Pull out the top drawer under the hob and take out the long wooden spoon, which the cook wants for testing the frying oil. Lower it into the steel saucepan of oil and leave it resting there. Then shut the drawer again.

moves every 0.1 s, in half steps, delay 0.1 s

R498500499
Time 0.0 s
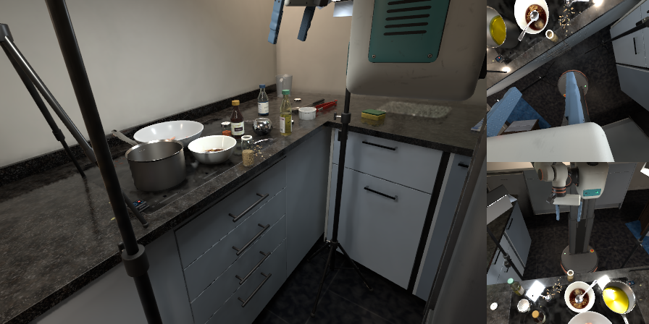C525 R537507450479594527579500562096e612442424

R498504499
R499516496e502520501
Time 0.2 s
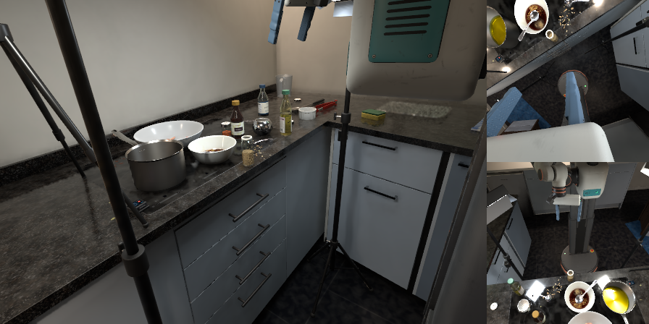C525 R537507450479594527579500562096e612442425

R499532496e502536499
R498544499e501546504
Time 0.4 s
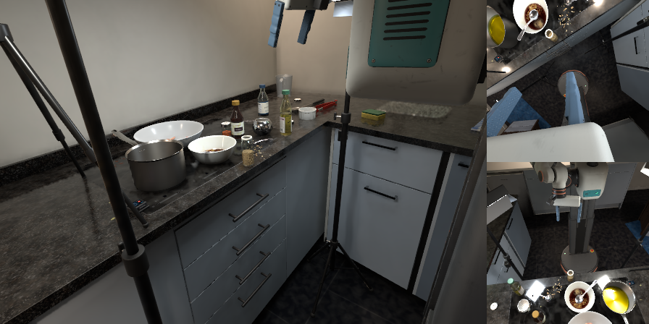C525 R537510450479594526579500562096e612444425

R498552499e500548508
R498548499e502546506
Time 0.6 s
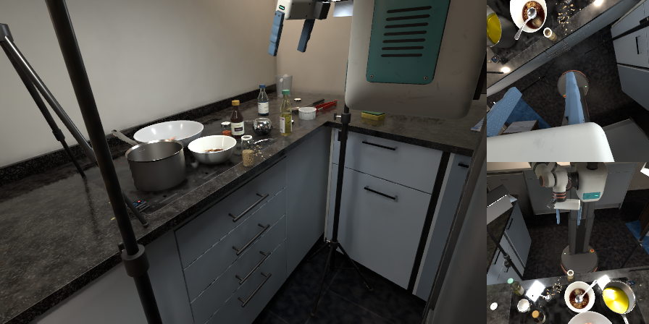C525 R537516450479594526579500562096e611449425

R498540499e503544503
R499536496e502542501
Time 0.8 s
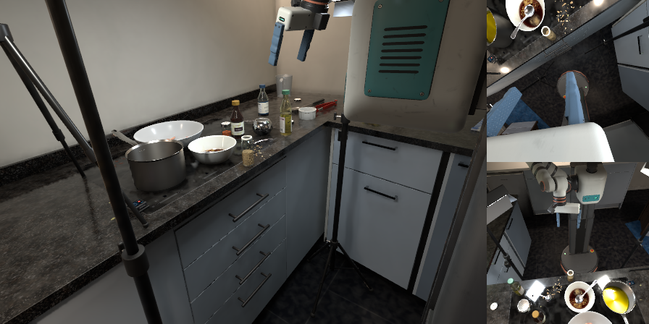C525 R537521450479594527579500562096e611454426

R499536496e502542501
R498534499e502540499
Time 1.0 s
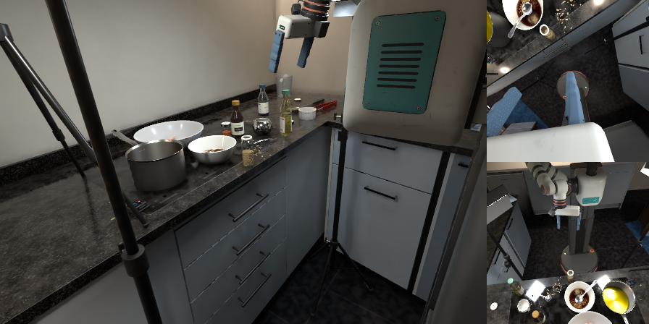C525 R537525450479594527579500562096e611458425

R498524499e503536495
R498510499e503520497
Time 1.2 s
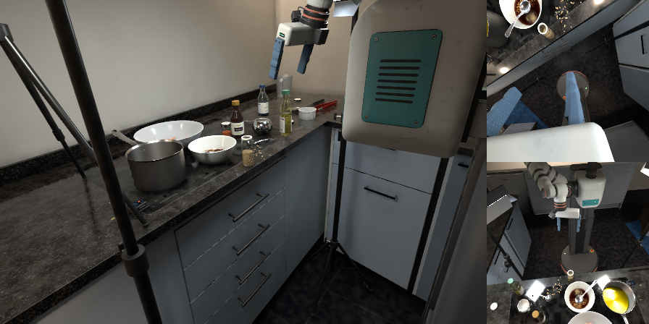C525 R537529450479594526579500562096e611462425

hold
hold
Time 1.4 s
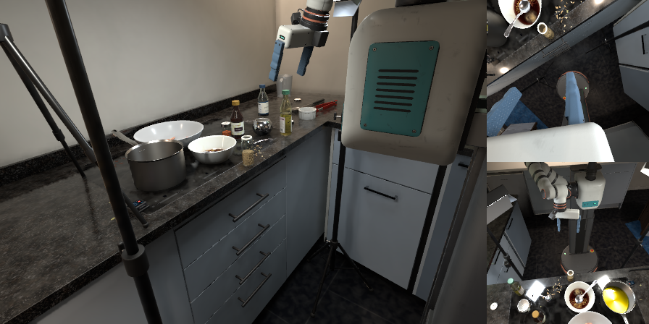C525 R537529450479594526579500562096e612465424

hold
hold
hold
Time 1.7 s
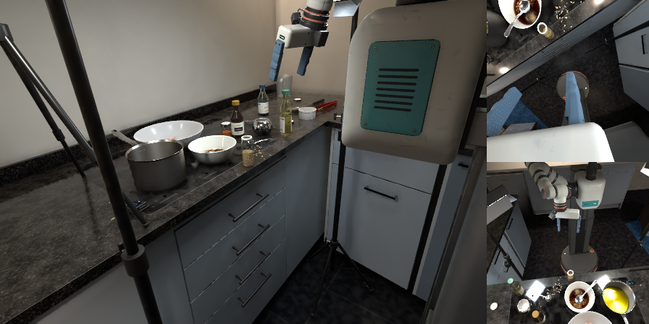C525 R537530450479594527579500562096e612464425

R493506490493502504500
R476520470478508511500
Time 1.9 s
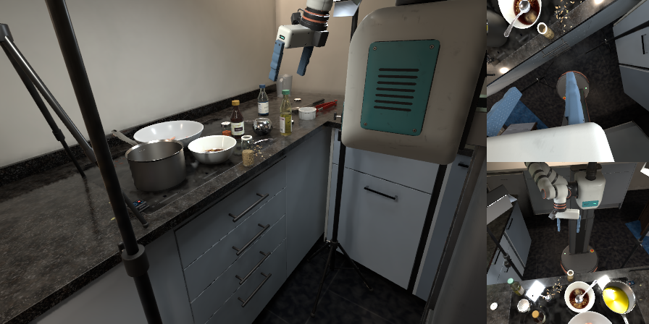C525 R536530450479594526579501562096e612464425

R457536448460516520500
R440542426440528529500
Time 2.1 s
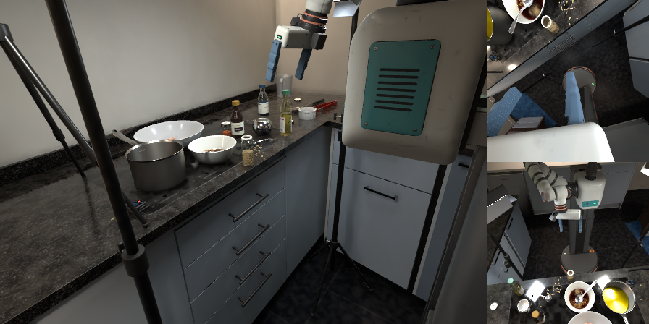C525 R533533445474595516581512557096e611466427

R429540411418544531500
R422528407399560531500
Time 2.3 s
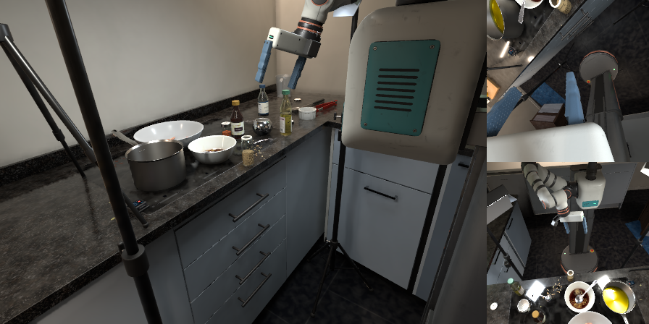C525 R526537436464593495585534540096e610470432

R419514418380578526500
R423504446366592513500
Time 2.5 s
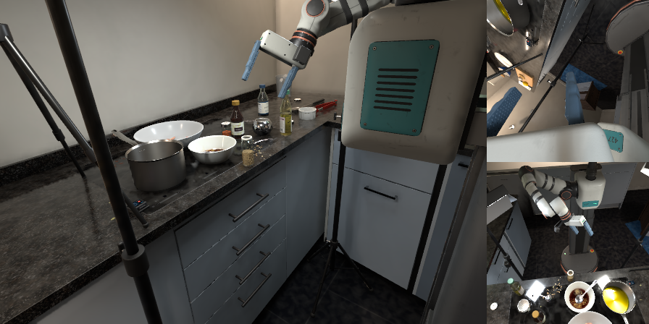C525 R518540427450581470585552500096e609477439

R431508485358604499500
R447528526353612484500
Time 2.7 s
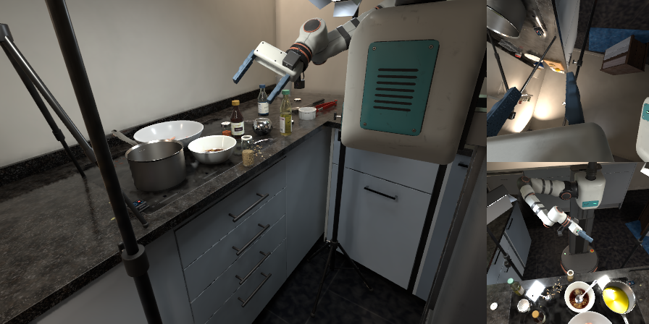C525 R510541422434559453574538444096e610490446

R471560557351612470500
R500596569354608459500
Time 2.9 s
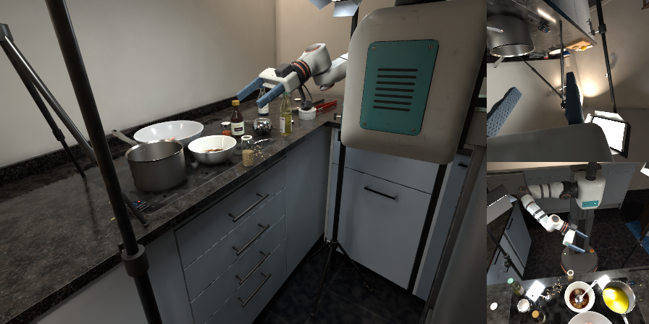C525 R505545427418539457542489410096e613504449

R529628562362602452500
R553646543376592450500
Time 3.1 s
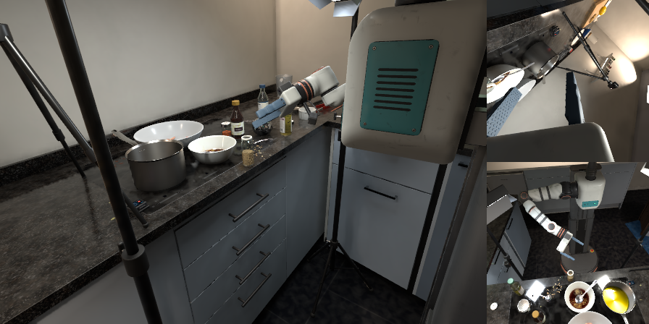C525 R506557435410533472500436423096e618516446

R568644517392578453500
R570626497410564458500
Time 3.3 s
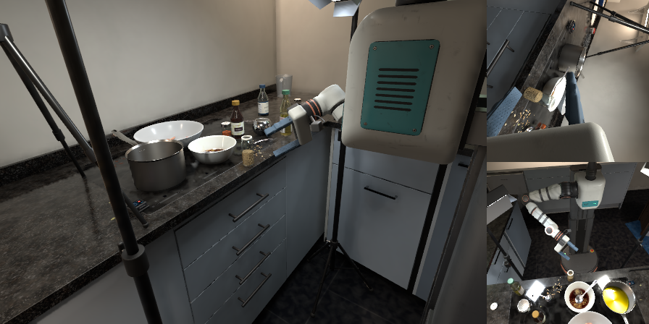C525 R513573439410540486467412465096e624526440

R560598486431548465500
R541566483455530476500
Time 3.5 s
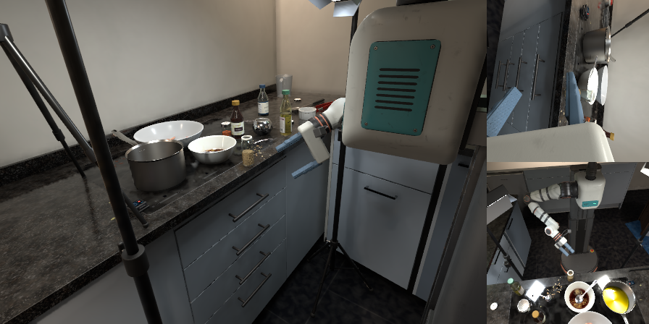C525 R521585438413549491450413503096e629531434

R520534490479514486500
R505512496494504494500
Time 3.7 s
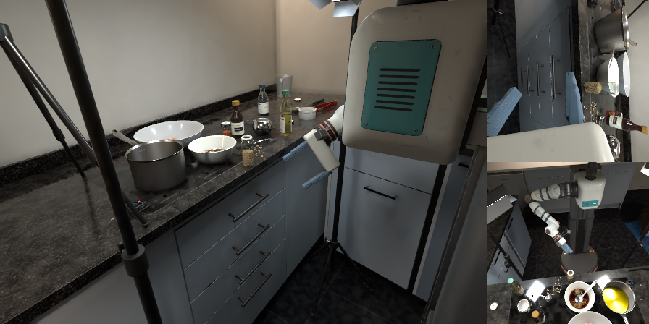C525 R525591437416554492446418520096e631533431

hold
hold
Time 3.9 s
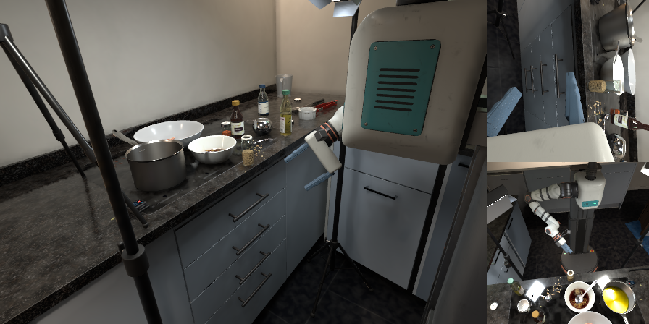C525 R526592437417555492445419521096e631532431

hold
hold
R503516511503510497460
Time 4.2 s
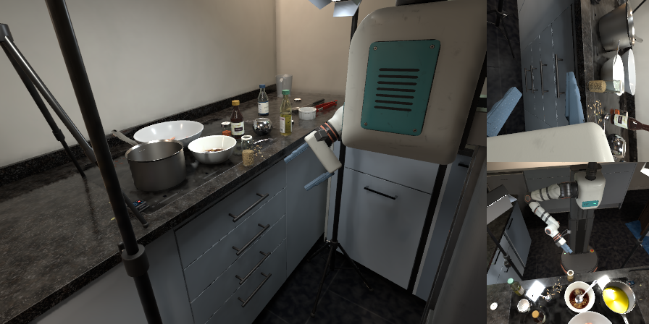C525 R526592437417555492444420521096e631532431

R512532526505520496460
R511544530505524496460
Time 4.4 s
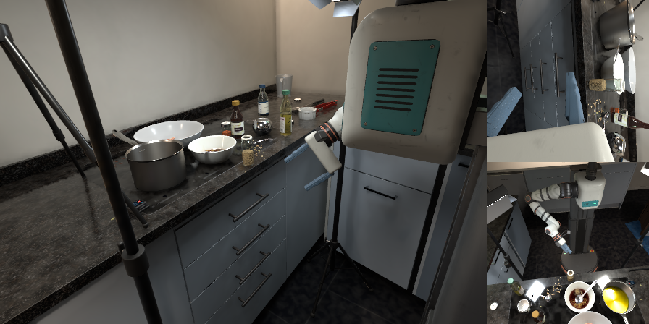C525 R526593438417556496444420522096e633536427

R507558536505530494460
R493572538505532494474
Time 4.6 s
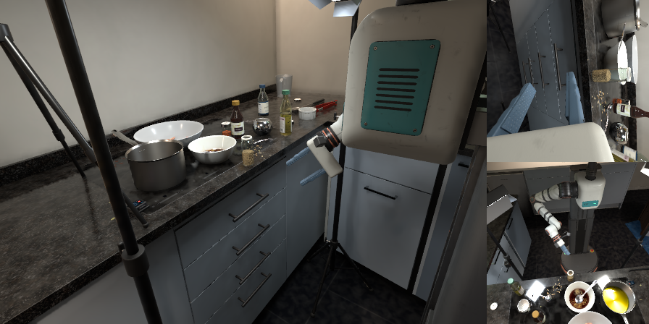C525 R528598442418557504446420525055e633547416

R477584540505530494500
R462588541505528494500
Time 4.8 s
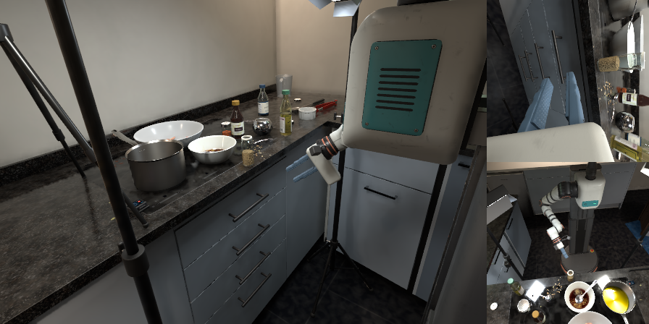C525 R528606446420558515448420530029e627561401

R452588542505524494500
R443584540503518495500
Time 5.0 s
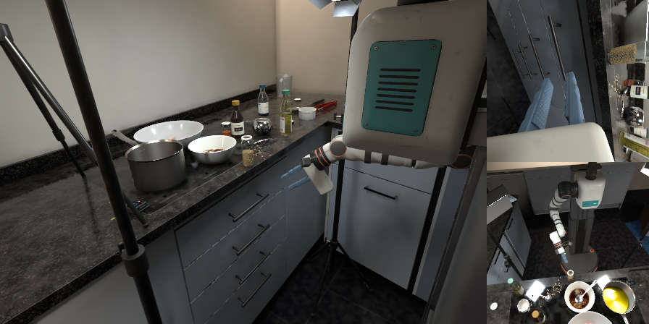C525 R524616451423559524450420534029e614571391

R438578538501514496500
R441566533501510496500
